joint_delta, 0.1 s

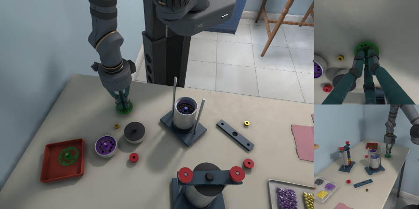R joints 66 7 39 130 -4 13 -144, 209 -419 37, 0 0 -100, -93 36 0, 11. Torso joints 796. Base. Camera 668 -539 657, -50 30 -81, 54 84 -2

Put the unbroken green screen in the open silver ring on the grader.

R477489429520486562516495 B500500500
